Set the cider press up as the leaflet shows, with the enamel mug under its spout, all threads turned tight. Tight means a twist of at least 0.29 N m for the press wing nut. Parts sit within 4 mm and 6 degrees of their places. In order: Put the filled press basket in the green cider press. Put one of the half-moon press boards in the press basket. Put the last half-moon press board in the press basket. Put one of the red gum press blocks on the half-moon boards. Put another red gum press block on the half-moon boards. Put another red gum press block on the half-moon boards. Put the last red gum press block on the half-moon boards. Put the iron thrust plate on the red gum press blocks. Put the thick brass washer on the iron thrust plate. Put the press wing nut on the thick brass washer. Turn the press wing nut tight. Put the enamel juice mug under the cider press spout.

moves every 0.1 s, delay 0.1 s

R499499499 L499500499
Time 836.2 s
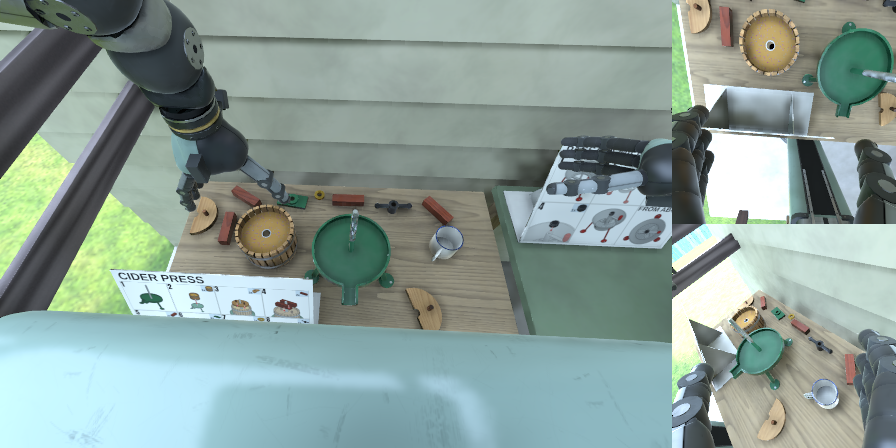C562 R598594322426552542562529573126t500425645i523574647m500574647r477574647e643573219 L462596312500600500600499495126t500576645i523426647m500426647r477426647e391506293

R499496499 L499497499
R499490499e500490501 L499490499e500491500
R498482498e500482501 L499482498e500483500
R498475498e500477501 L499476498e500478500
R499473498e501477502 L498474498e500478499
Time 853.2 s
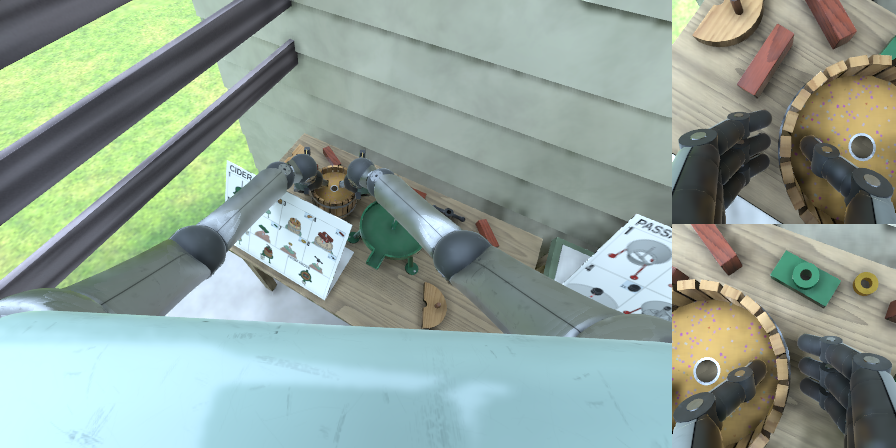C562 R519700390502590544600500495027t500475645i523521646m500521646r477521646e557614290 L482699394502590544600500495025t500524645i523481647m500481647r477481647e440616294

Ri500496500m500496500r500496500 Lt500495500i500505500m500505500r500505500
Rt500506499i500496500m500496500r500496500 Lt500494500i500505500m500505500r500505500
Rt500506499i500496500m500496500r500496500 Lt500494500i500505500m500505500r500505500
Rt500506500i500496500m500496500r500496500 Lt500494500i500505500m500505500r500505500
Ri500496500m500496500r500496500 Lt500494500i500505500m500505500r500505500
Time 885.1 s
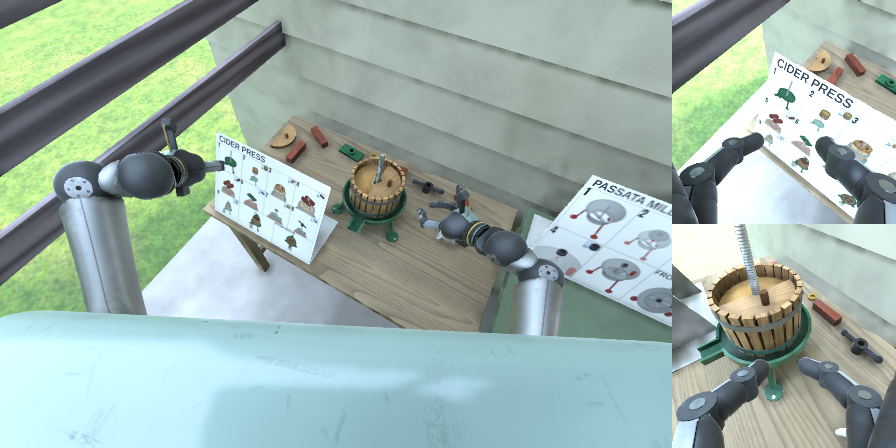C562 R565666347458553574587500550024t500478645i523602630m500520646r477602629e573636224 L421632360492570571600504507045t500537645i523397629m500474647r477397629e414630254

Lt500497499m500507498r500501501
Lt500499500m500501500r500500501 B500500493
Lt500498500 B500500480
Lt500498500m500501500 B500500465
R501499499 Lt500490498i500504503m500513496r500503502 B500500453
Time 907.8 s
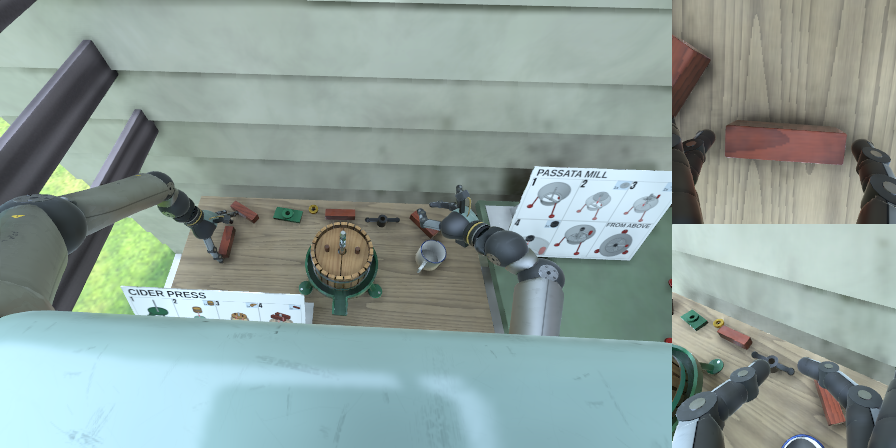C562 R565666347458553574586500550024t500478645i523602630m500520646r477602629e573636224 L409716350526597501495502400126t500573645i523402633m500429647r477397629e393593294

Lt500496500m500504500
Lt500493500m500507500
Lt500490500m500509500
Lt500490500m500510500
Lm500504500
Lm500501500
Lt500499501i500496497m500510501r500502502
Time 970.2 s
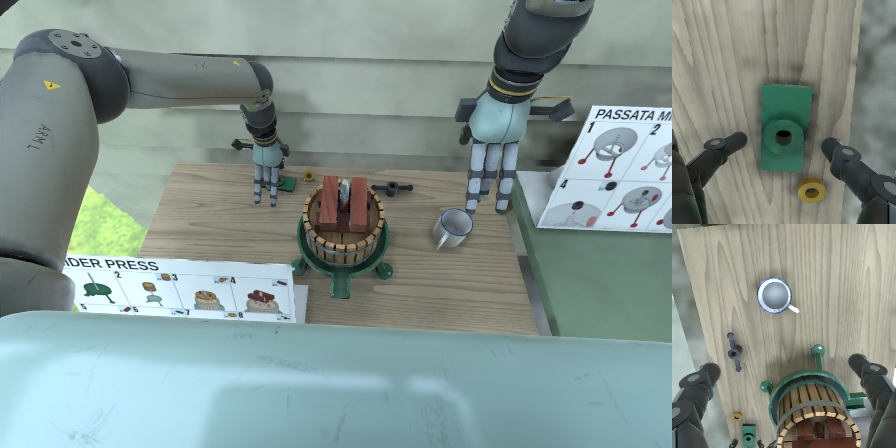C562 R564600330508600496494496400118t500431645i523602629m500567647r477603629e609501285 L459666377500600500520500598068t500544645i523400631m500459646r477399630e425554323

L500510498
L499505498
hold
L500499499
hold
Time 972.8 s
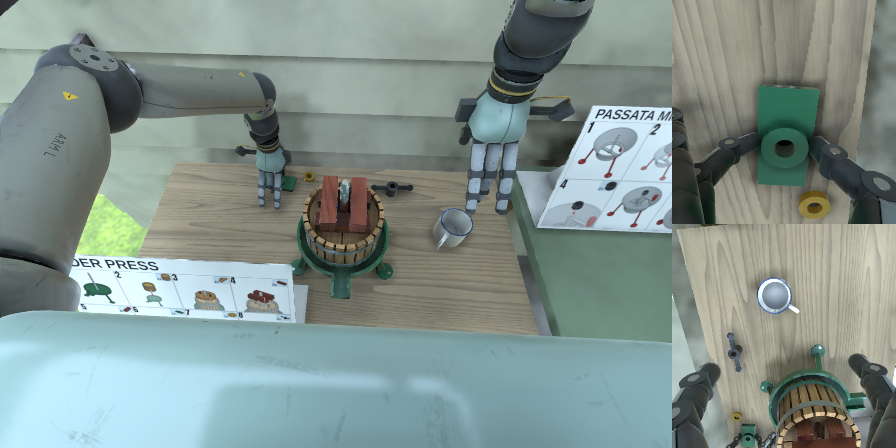C562 R564600330508600496494496400118t500431645i523602629m500567647r477603629e609501285 L460671377500600500520500598042t500531644i523409639m500472646r477408638e427557323

Li500504502
L499494498i500505503
L499485498i500505503r500501501
L502471499i500505503
L506458496
L512450493500499500500
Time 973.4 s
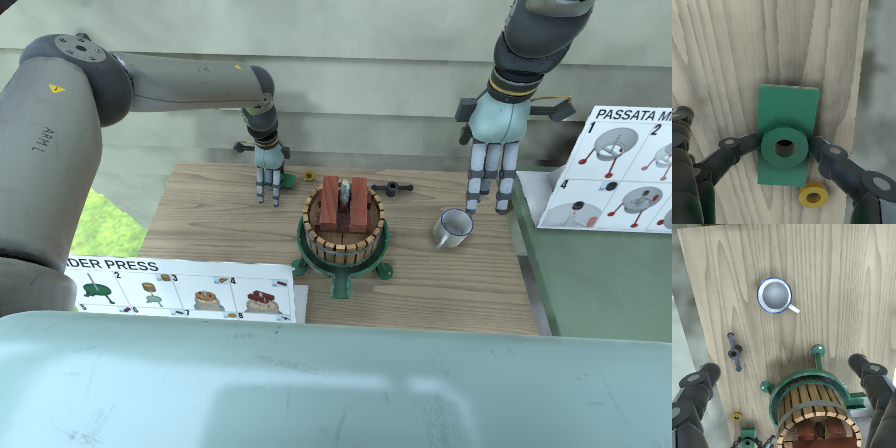C562 R564600330509600496494496400118t500431645i523602629m500567647r477603629e609501284 L460666376500600500520500598042t500531644i523416643m500472646r477411640e425553322

L519448490
L523450488500499500500e505471499
L523450488500498500500e505471498
L524451487500498500500e506473497
L523452487500498500500e508475497
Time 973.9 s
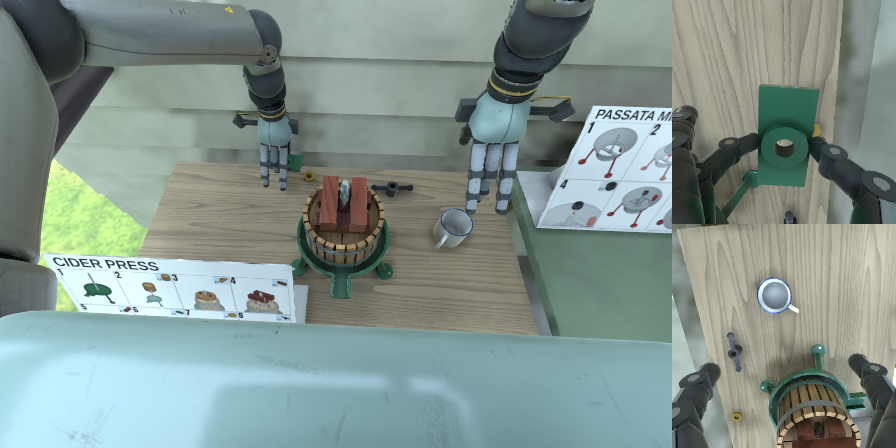C562 R564600330508600496494496400118t500431645i523602629m500567647r477603629e609501285 L470639371500600500517500598042t500531644i523418644m500472646r477413641e423537321

L523450487e511472496
L524450487500499500500e515466494
L524451486500498500500e517465492
L523451486e519464490
L525453484500498500500e520467489
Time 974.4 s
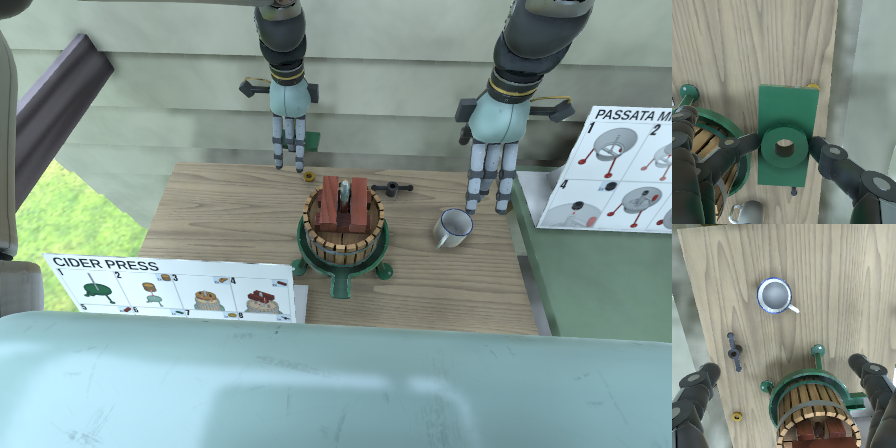C562 R564600330508600496494496400118t500431645i523602629m500567647r477603629e609501285 L483614365500600501514499599042t500531644i523418644m500472646r477413641e428520318

L528457482500498500500e522468487
L532464477499498500500e523474488
L536472471500498500500e524478489
L538483467500498500500e523483490
L540490464e524489494
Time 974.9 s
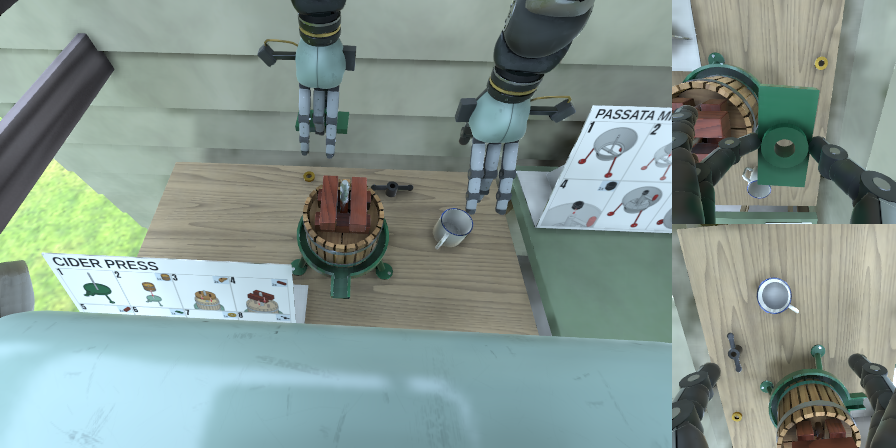C562 R564600330508600496494496400118t500431645i523602629m500567647r477603629e609501285 L499593353500600500511500599042t500531644i523418644m500472646r477413641e438503311

L538495461500499499500e522496498
L535498459500498499500e519499499
L527499458e515500499
L520498456500499500500e510500499
L512498460500499500500e506499499
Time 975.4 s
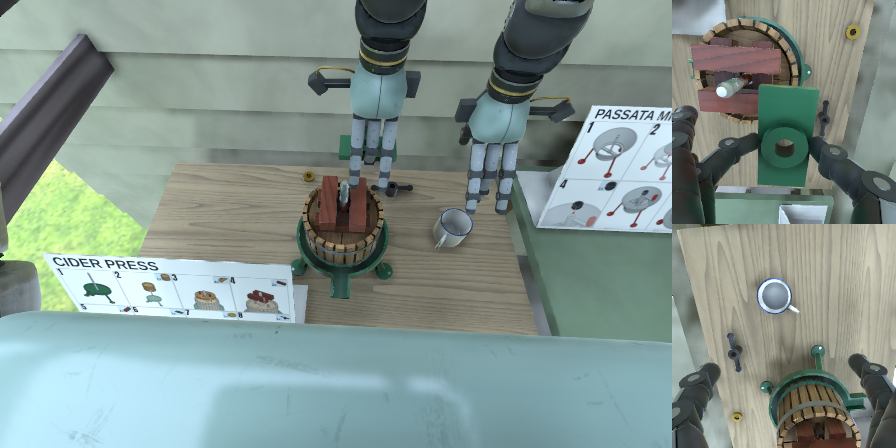C562 R564600330508600496494496400118t500431645i523602629m500567647r477603629e609501285 L518591332500600501508499600042t500531644i523418644m500472646r477413641e448500309

L506498470e503499499
L503498483e501500500
L501498492e500501500
L499498498e500501500
Le499500500
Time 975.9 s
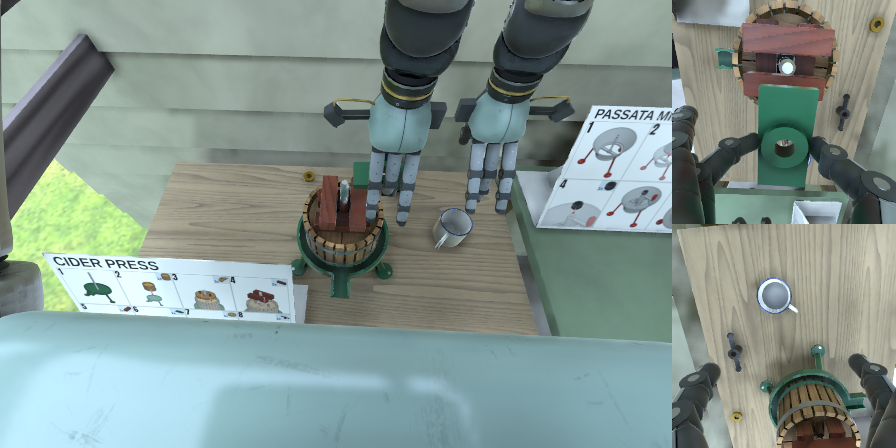C562 R564600330508600496494496400118t500431645i523602629m500567647r477603629e609501285 L523591319500600501507499600042t500531644i523418644m500472646r477413641e451499309

hold
L494498499
L487499499500499500500
L480500499
L476500500
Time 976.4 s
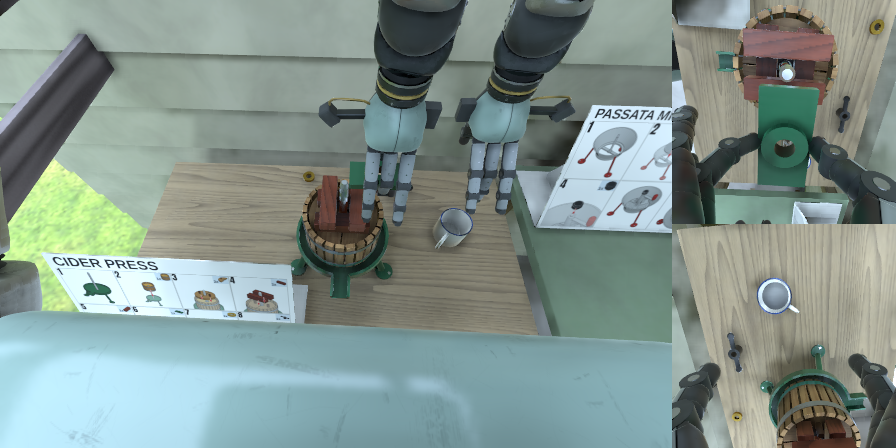C562 R563600330508600496494496400118t500431645i523602629m500567647r477603629e608501285 L520591319499600500506500600042t500531644i523418644m500472646r477413641e448499309

L475500500500500501500
L476500499
L481501499
L487503499
L493504499
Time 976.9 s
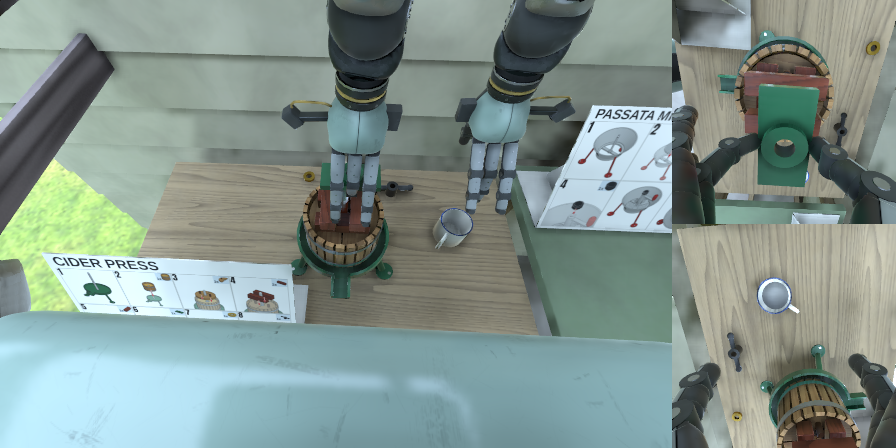C562 R564600330508600496494496400118t500431645i523602629m500567647r477603629e609501285 L509593320499600500506500600042t500531644i523418644m500472646r477413641e437500309

L497505499e501501501
L499506499e503502502
L500508499e503505503
L499512499e503508505
L499515499e503509506
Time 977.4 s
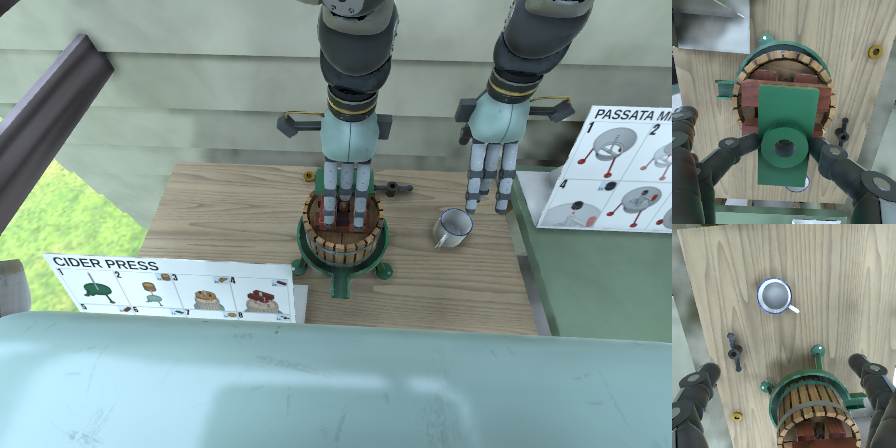C562 R564600330508600496494496400118t500431645i523602629m500567647r477603629e609501285 L507597320499600500506500600042t500531644i523418644m500472646r477413641e437502310

L499515498e504509506
L499514498e502510506
L499512498e503508505
L499509499e503505503
L499505499
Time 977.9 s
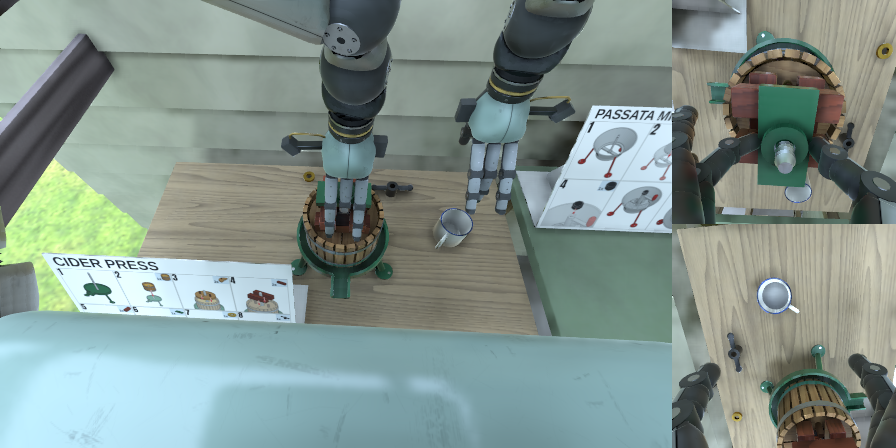C562 R564600330508600496494496400118t500431645i523602629m500567647r477603629e609501285 L507606319499600500506500600042t500531644i523418644m500472646r477413641e438507313

L499501499
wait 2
L499499499t500482495m500527491
Lt500494499m500510498
Lt500501500m500500501r500499500
L499498499m500499500
L499492499
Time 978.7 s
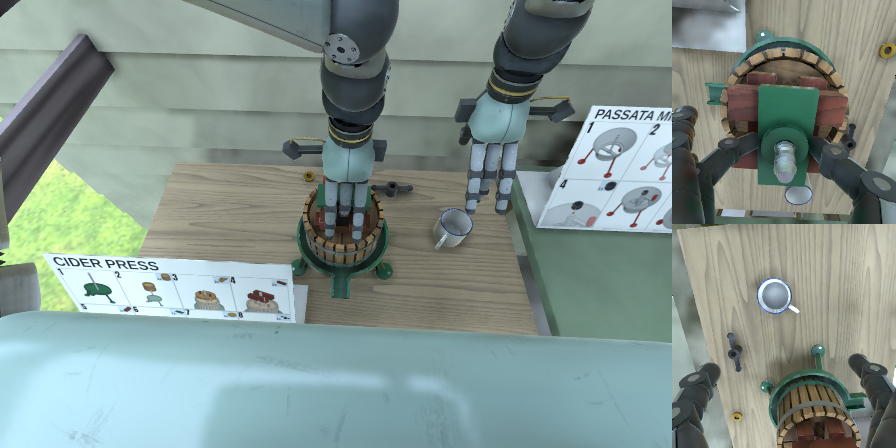C562 R564600330508600496494496400118t500431645i523602629m500567647r477603629e609501285 L507607320499600500506500600044t500532645i523418644m500471646r477413641e438507314

L499485499t500501500m500500499
L499483499t500503500m500498500r500501501
L499484498t500507500i500492495m500493500r500494496
L499490499t500506500i500488493m500493500r500490493
Li500485489r500493495
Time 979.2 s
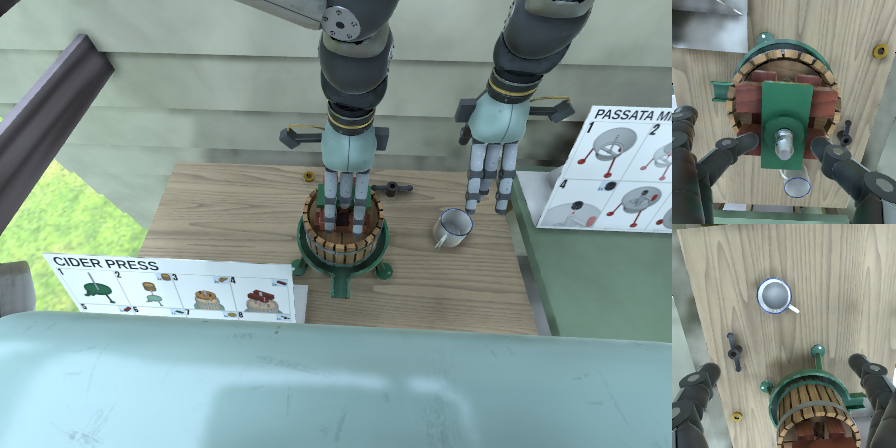C562 R564600330508600496494496400118t500431645i523602629m500567647r477603629e609501285 L507601320499600500506500600050t500535645i523417643m500468646r477411640e437504312

Li500489492m500497500r500491492
Li500491493r500493494
Li500494495r500493494
Lr500493494
Li500499499r500496496
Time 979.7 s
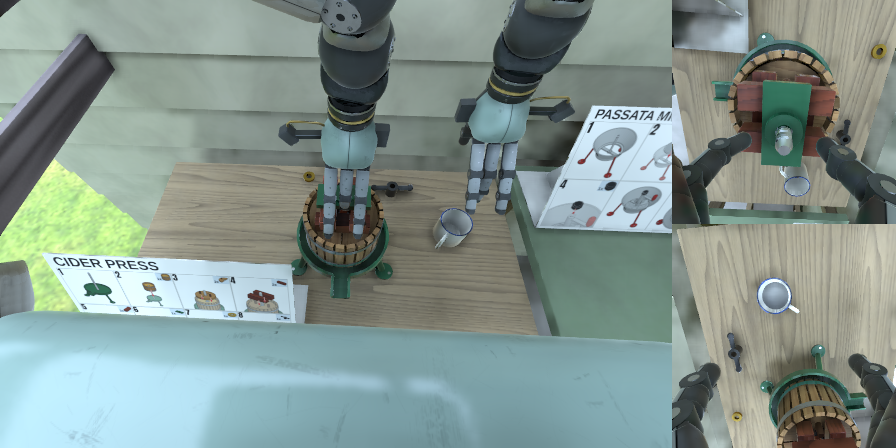C562 R564600330508600496494496400118t500431645i523602629m500567647r477603629e609501285 L507600320499600500506500600059t500539644i523399630m500462646r477402633e437504311

Li500497497
hold
hold
Lt500503501m500498501
Lt500511503m500489502
Lt500522504m500477503
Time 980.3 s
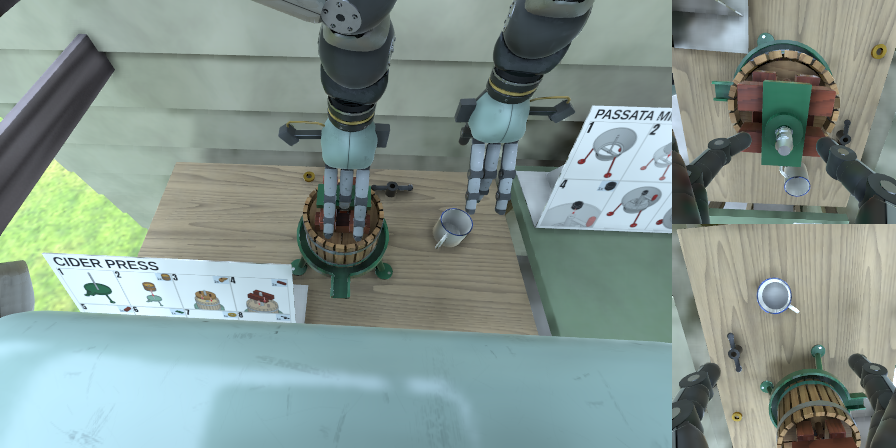C562 R564600330508600496494496400118t500431645i523602629m500567647r477603629e609501285 L507600320499600500506500600060t500539645i523400631m500462646r477398629e437504311

Lt500530500m500470500
Lt500527498m500475498
Lt500517497
hold
Lt500504498
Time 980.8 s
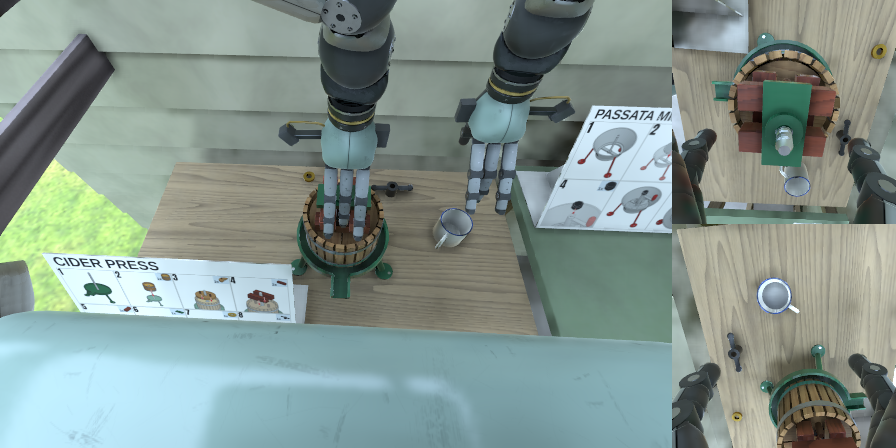C562 R564600330508600496494496400118t500431645i523602629m500567647r477603629e609501285 L507600320499600500506500600126t500572646i523400631m500428647r477398629e437504311

Lt500502499
L497497502500498500500t500498499i500498498m500503499
L494492508500497500500t500494500m500506500
L491486518500495500500t500491500m500509500
L488480526500492500500t500490500m500510500e494487490
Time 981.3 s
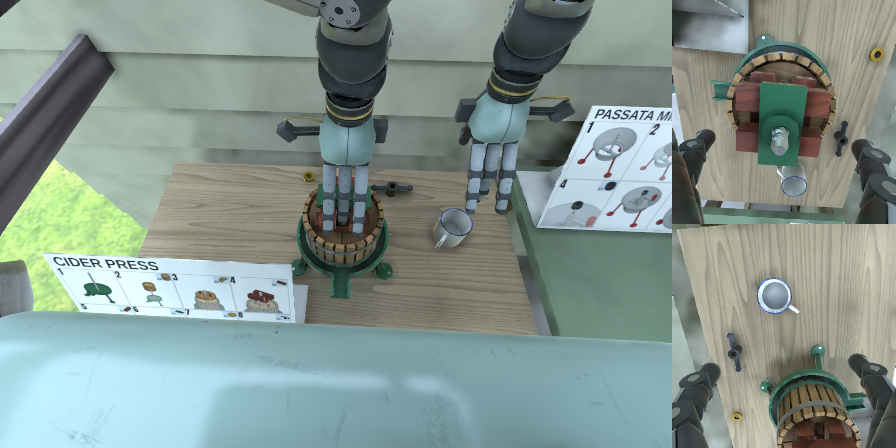C562 R564600330508600496494496400118t500431645i523602629m500567647r477603629e609501285 L506599322499600500503500600124t500572645i523400632m500430647r477398629e436503311

L484477533500489500500t500491500m500510500e496482487
L481477538500488500500t500492499m500510499e495487490
L477482540500488500500t500494500m500511500e494496496
L472488541501488500500t500494500m500511500e494501499
L471497540501488500500t500493500m500511498e495505503
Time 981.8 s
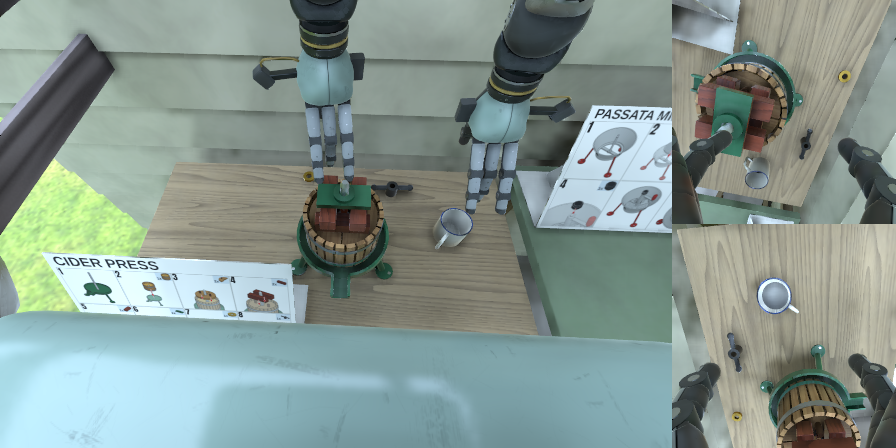C562 R564600330508600496494496400118t500431645i523602629m500567647r477603629e609501285 L497588341499600499484500599095t500559645i523400632m500446647r477398629e433497307

L471507539500487500500t500492499m500511493e497511508
L475520535500486500500t500492499m500511489e500517513
L483533528501486500500t500491499m500511486
L491542521501487500500t500491496m500504493
L496546517501488500500t500491493m500504495
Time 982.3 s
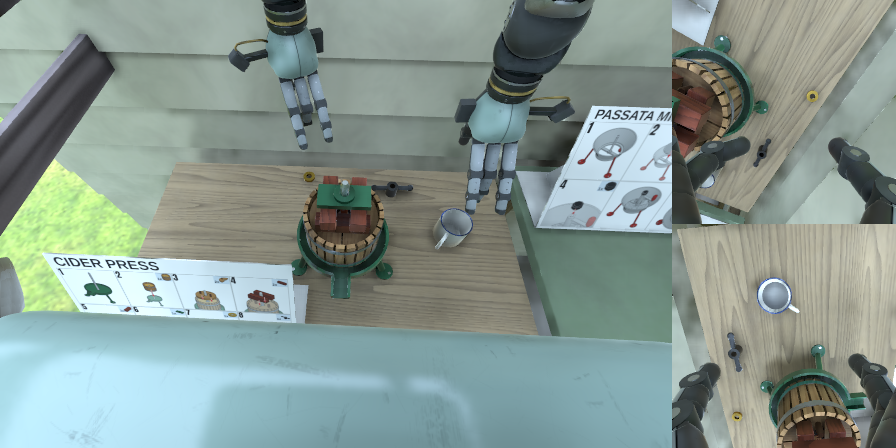C562 R564600330508600496494496400118t500431645i523602629m500567647r477603629e609501285 L484595361499600499460501592067t500549645i523400632m500465636r477398629e431504311

L498548514501489500500t500491490
L498549513501489500500t500491487
L498548513501489500500t500496494
L498548513501488500500t500498496
L498548513501488500500t500499498
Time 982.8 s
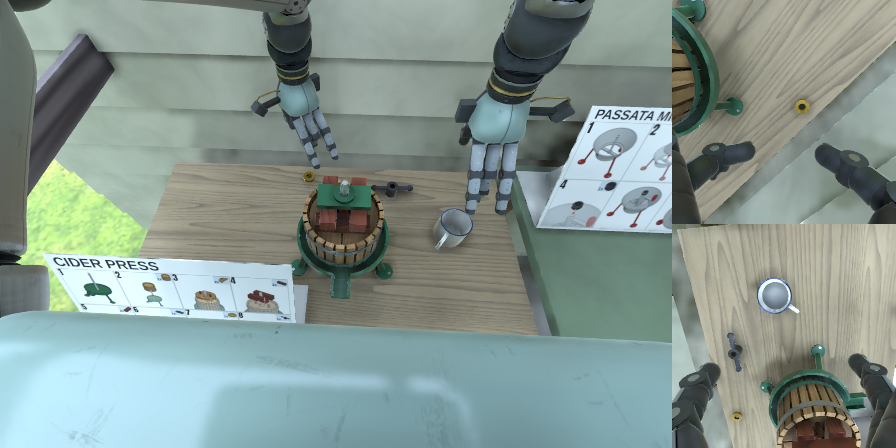C562 R564600330508600496494496400118t500431645i523602629m500567647r477603629e609501285 L483622370499600499441500581048t500535632i523400632m500469631r477398629e434522320

L498549514501488500500t500498499m500501500
L498548514501489500500t500499503i500498498m500504499r500501501
L498548513501489500500t500501501i500497497m500500499r500499500
L498546513501489499500t500499499i500496496m500499500
L498543512501490499500i500497497
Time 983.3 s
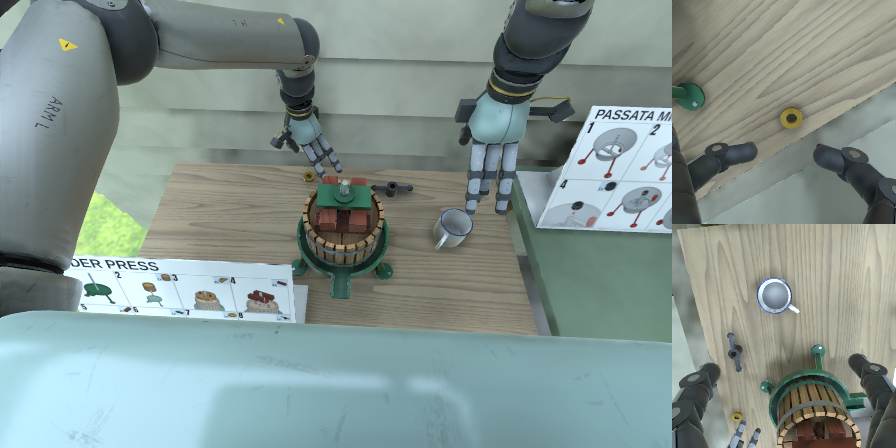C562 R564600330508600496494496400118t500431645i523602629m500567647r477603629e609501285 L482649378499600499424500565045t500534631i523401632m500471630r477398629e442543324

L499534509501492500500
L499524506501494500500e516530497
L499514503501496500500i500497498e511523497
hold
L499500499i500496496
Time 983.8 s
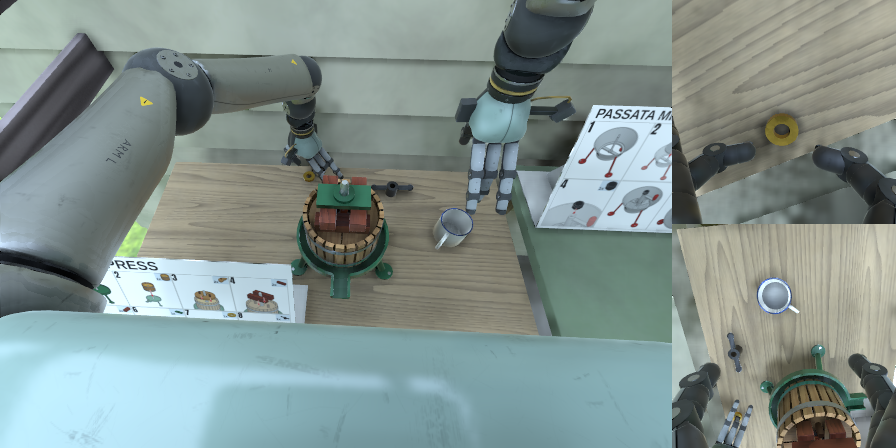C562 R564600330508600496494496400118t500431645i523602629m500567647r477603629e609501285 L482666383500600499416500554046t500533629i523401633m500469631r477397629e449559324

hold
hold
L500505498
L501513498
L501516497
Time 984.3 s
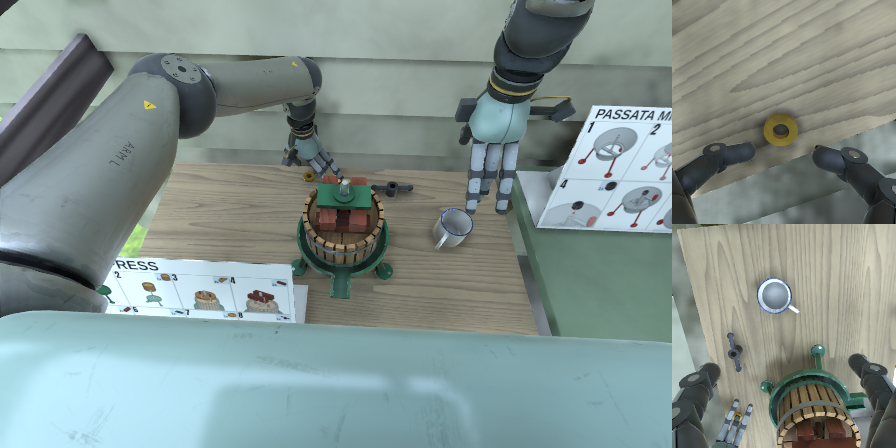C562 R564600330508600496494496400118t500431645i523602629m500567647r477603629e609501285 L482667384500600500416500554046t500533629i523398629m500469631r477397629e450561324

L501516497
L500513498501500500500
L500511498
hold
L498501498
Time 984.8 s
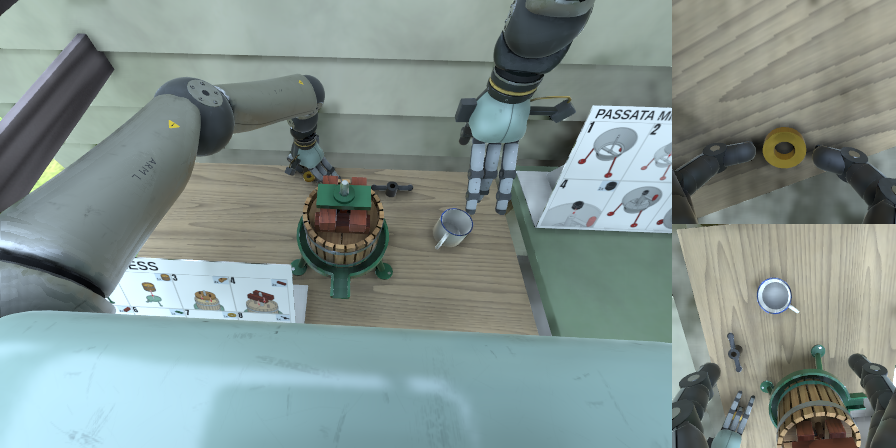C562 R564600330508600496494496400118t500431645i523602629m500567647r477603629e609501285 L483675383500600500416500554046t500533629i523397629m500469630r477397629e454567322

L498501498
hold
Lt500496500m500501501
Lt500493500m500504501
hold
Lm500504501
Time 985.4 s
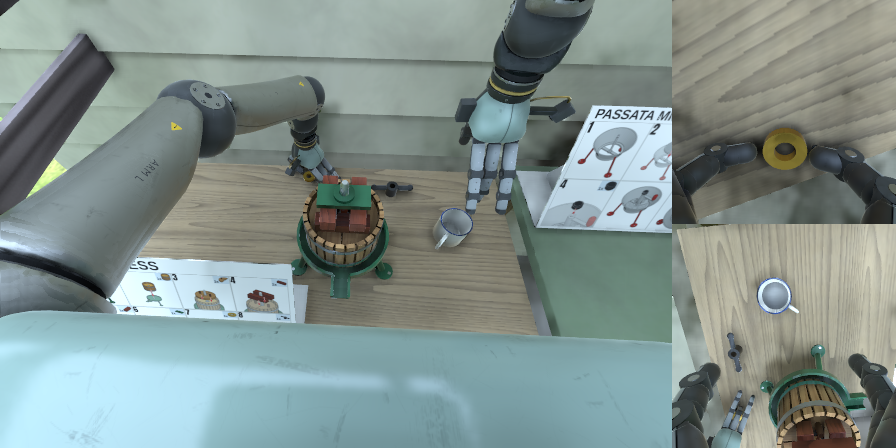C562 R564600330508600496494496400118t500431645i523602629m500567647r477603629e609501285 L483675384500600500416500554040t500529629i523397629m500471630r477397629e454568322

Lt500497500m500504501
Lm500504501
Lt500498500m500504501
Lt500497500m500504501
Lt500500499m500502499r500501501
Lt500496497i500503503m500509496r500504504
Lt500492496i500506505m500515493r500506505
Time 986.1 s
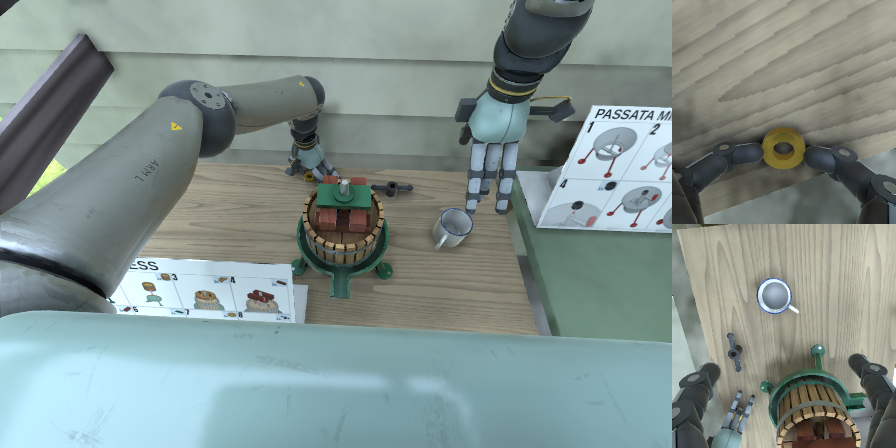C562 R564600330508600496494496400118t500431645i523602629m500567647r477603629e609501285 L483675384500600500416500554031t500525629i523397629m500476630r477397629e454568322

Lt500490496i500506505m500517493r500506505
Lt500489496i500506505m500517493r500506505
Li500506505r500506505
Lt500488495i500506505m500517492r500506505
Li500506505r500506505
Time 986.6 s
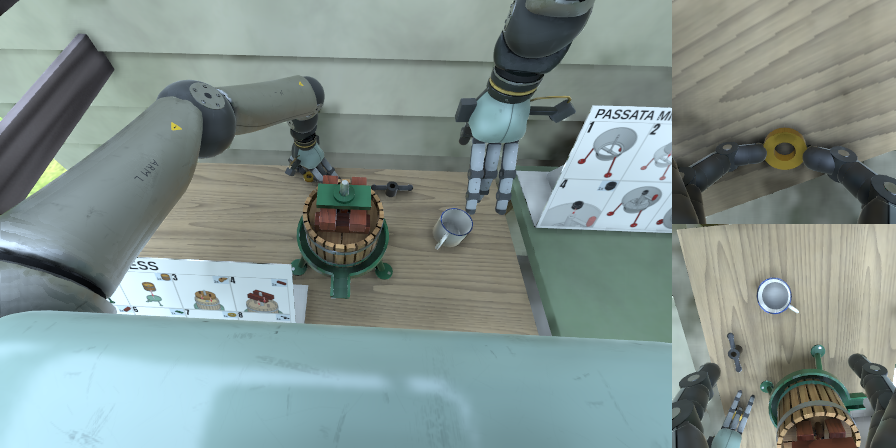C562 R564600330508600496494496400118t500431645i523602629m500567647r477603629e609501285 L483675383501600500416501554028t500524628i523401632m500478630r477400632e454568322

hold
Lt500489495i500506505m500518491r500507505
L497497498r500508506
L497493498
L498490499i500508506r500506505
L499487498r500507504
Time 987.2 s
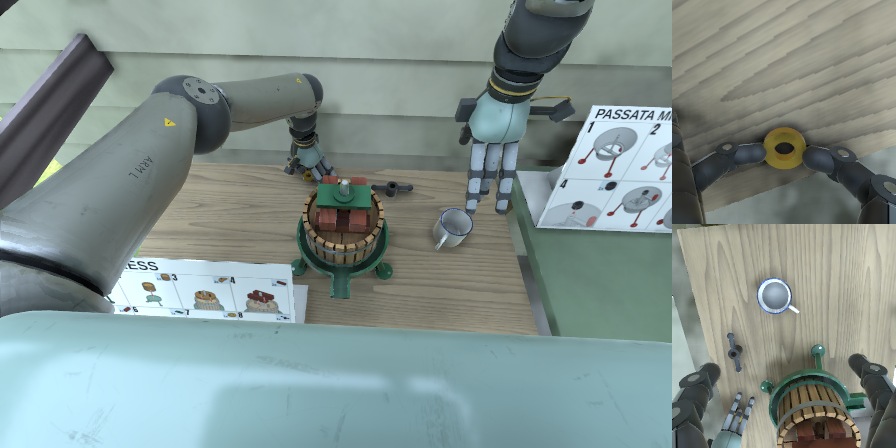C562 R564600330508600496494496400118t500431645i523602629m500567647r477603629e609501285 L483674383501600500416501554028t500524629i523406636m500478630r477407637e453566322

L500479497r500507504
L502471496500498500500
L507461493500494500500i500501501r500507504
L510455489500491500500
L514451485500489500500
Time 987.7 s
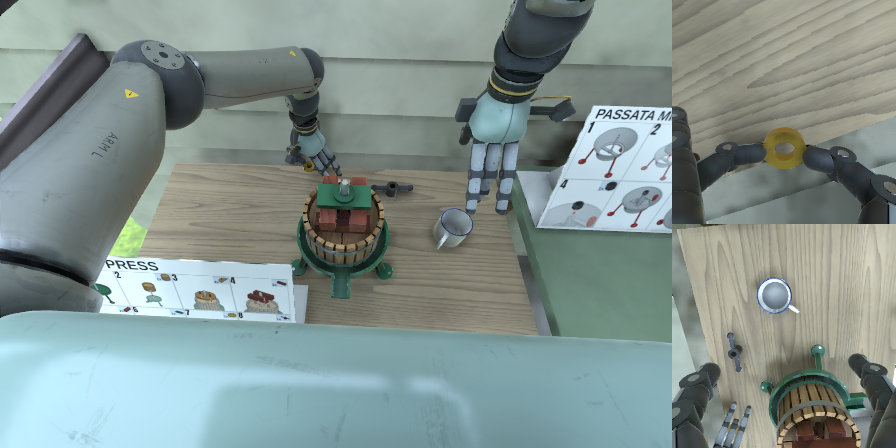C562 R564600330508600496494496400118t500431645i523602629m500567647r477603629e609501285 L485659381500600501413500549028t500524629i523411640m500478630r477416642e447557324

L515452482500488500500
L515453480500488500500e493471499
L514455477500487499500e494465497
L513456473499487499500e494461495
L513458470499487500500e498464494
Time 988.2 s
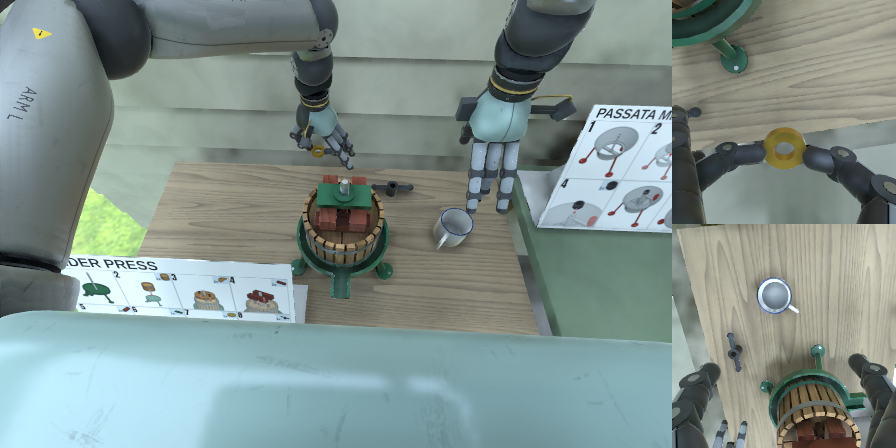C562 R564599330508600496494496400118t500431645i523602629m500567647r477603629e609500285 L493633371501600501404500527028t500524629i523411640m500478630r477419644e440539324

L512461468500487500500e497467493
L511463465500487500500e496465490
L510465462499488499500e495469490
L509467460499488499500e496471489
L509467460500487500500e497472488
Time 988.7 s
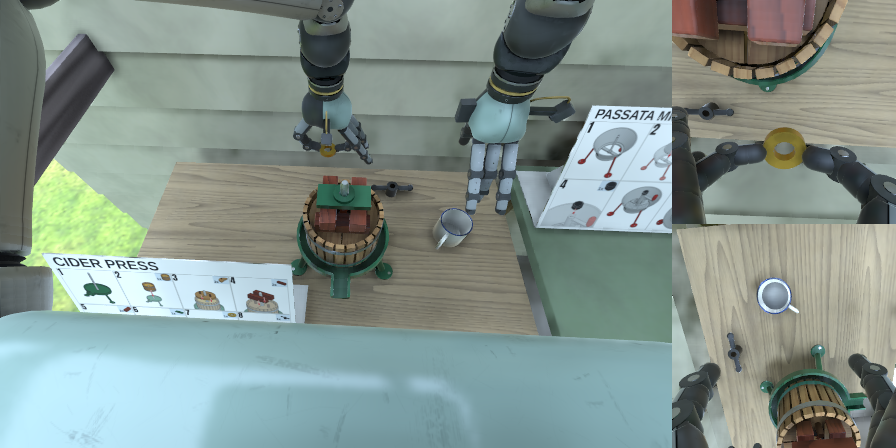C562 R564600330508600496494496400118t500431645i523602629m500567647r477603629e609501285 L499615354501600501400500506028t500524629i523411640m500478630r477419644e436520319

L509468460500488500500e499471486
L509470462499489499500e499475487
L508473465499490499500e499482490
L506480474500492500500e501485491
L503486483500494500500e503484490
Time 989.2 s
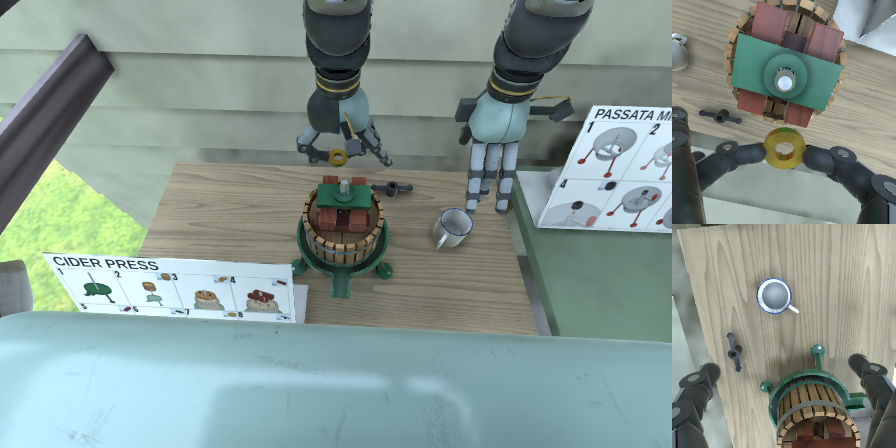C562 R564600330508600496494496400118t500431645i523602629m500567647r477603629e609501285 L504598332501600502401501483028t500524629i523411640m500478630r477419644e434505312

L501493491e502490494
L500497496
hold
hold
L501501491499500500500
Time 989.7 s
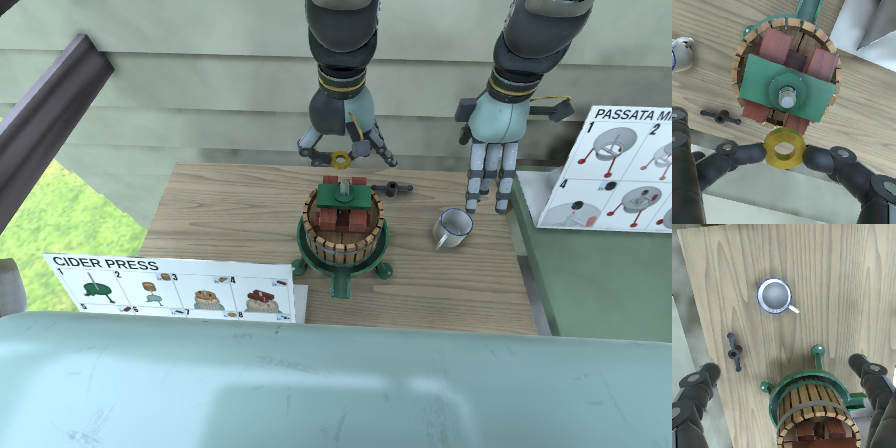C562 R564600330508600496494496400118t500431645i523602629m500567647r477603629e609501285 L505595329501600501402501479028t500524629i523411640m500478630r477419644e435501309

L503502483
L504503479499500500500
L503504481499500500500
L502506489
L500507496
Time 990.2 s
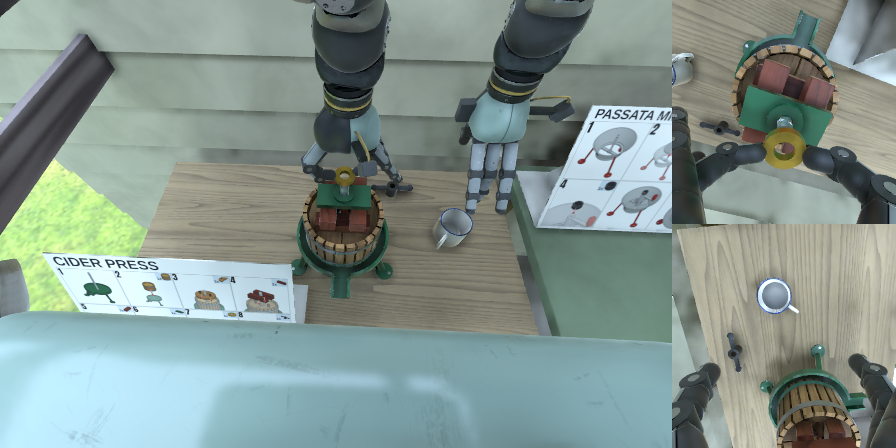C562 R564600330508600496494496400118t500431645i523602629m500567647r477603629e609501285 L507597321500600500402500479028t500524629i523411640m500478630r477419644e435502310

L499508498
L499509498
L499512499
L499514499
L499513499
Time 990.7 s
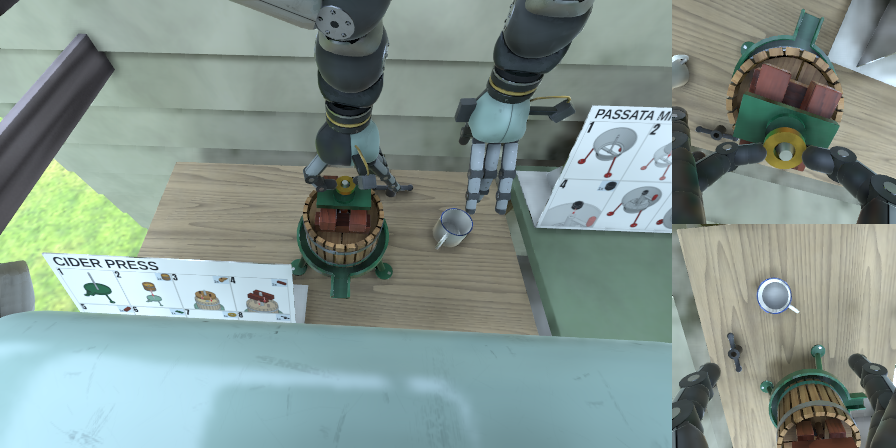C562 R564600330508600496494496400118t500431645i523602629m500567647r477603629e609501285 L507603321500600499402500479028t500524629i523411640m500478630r477419644e436505312

L499509499e504503502
L499504499
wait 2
L499500499
Lt500492497m500514493r500501500
Lt500497499m500505498
L499499499t500501500m500500501r500499500
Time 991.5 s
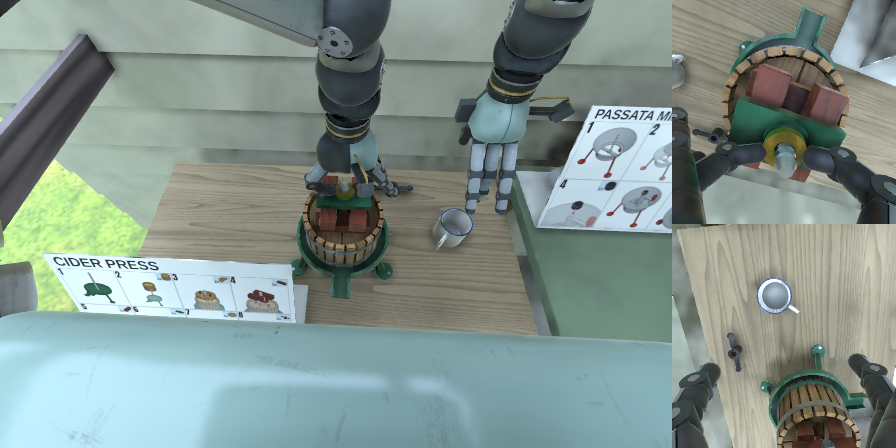C562 R564600330508600496494496400118t500431645i523602629m500567647r477603629e609501285 L507607321500600499402500479028t500524628i523411640m500478630r477420644e437506313

Lm500499500r500499500
L499498499t500501500
L499492499t500501500m500499500
L499485499t500503500m500498499
L499483499t500507501i500495497m500494500r500493496
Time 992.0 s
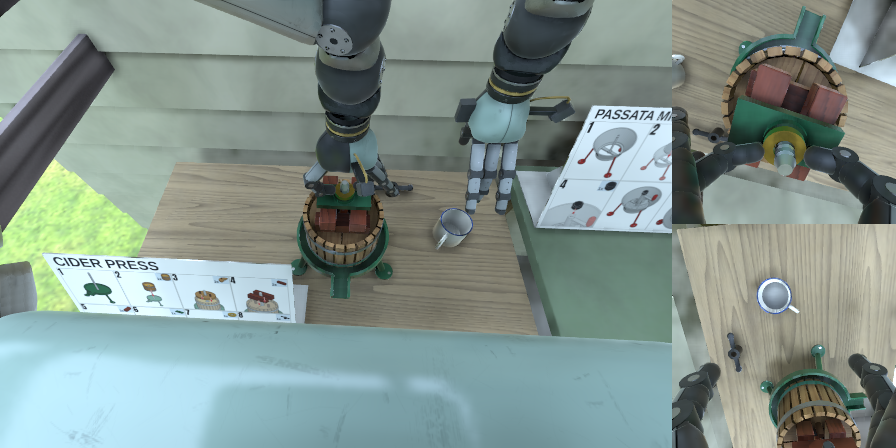C562 R564600330508600496494496400118t500431645i523602629m500567647r477603629e609501285 L507605321500600499402500479032t500526629i523411640m500476631r477419644e437506313

L499485499i500493495m500493500r500488493
L499490499t500505500i500491493r500484490
Lr500487490
Li500493494r500492493
Li500493494r500493494
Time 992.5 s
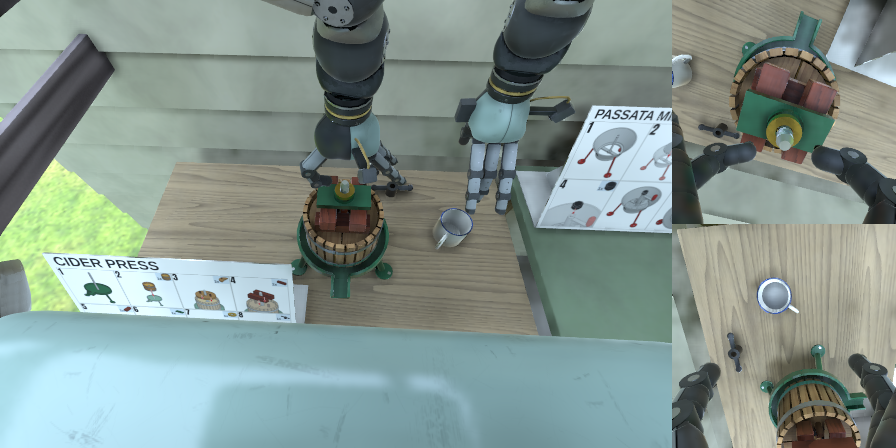C562 R564600330508600496494496400118t500431645i523602629m500567647r477603629e609501285 L507599321501600500402500479045t500532629i523404635m500469630r477405635e436503311

R499500500t500502500m500498500 L499500499i500493494r500493494
R497505506500502500500t500505500m500495500 L495500504i500496496r500493494
R494511514501504501500t500508500m500492500 L489500509i500498498r500496496
R489519524501505501500t500510500m500490500 L479500512r500498498
R487526531501507501500t500509500m500489500 L470499512
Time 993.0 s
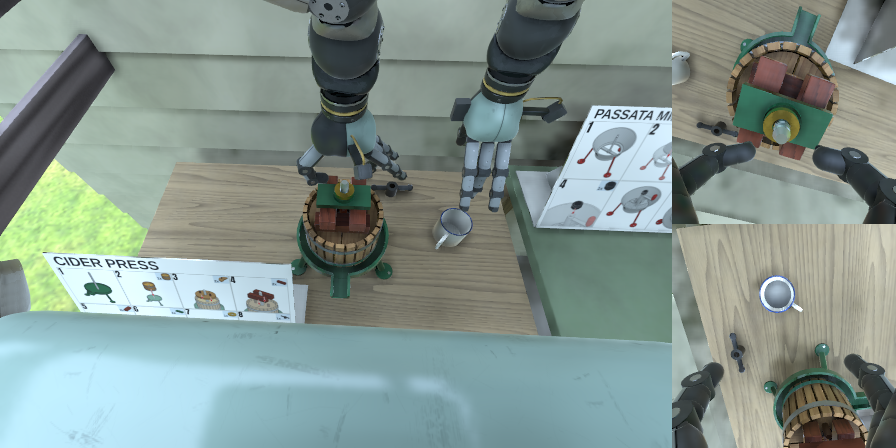C562 R562603333508600496491497400108t500436645i523602629m500562647r477603629e607503288 L505599323500600499402500479046t500533629i523398630m500469630r477398630e434503311

R485530536501509501500t500507500m500489500 L462499510e471499493
R484531538502509501500t500506500m500489500e478528530 L458499509e468499491
R484532538502509502500t500506500m500489500e479535530 L456500508e466502490
R485534536502510502500t500507500m500489500 L456500507500500501500e467503489
R485538532502510502500t500508500m500490500 L456500507e468504488
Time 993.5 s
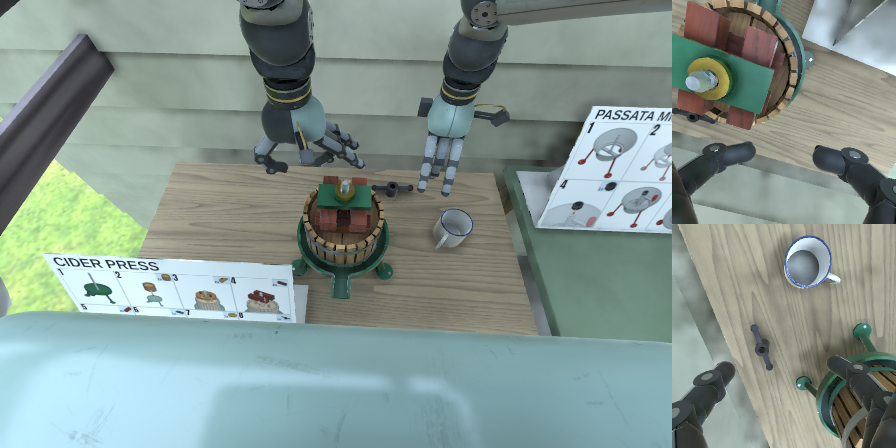C562 R555619353505600496476497403082t500446645i523602629m500545647r477603629e596516303 L485600329501600500402501479046t500533629i523398629m500469630r477397629e417503307

R485542527502510502500t500509500m500495500 L456500507e468505487
R486546519502510501500t500509500m500496500 L457500505e470505486
R487549511503510501500t500509500 L458500505e472506486
R487548505503509502500t500509500 L462500505e475506486
R489543502502508502500t500501499i500499501m500493499r500499501 L467500503e480506488
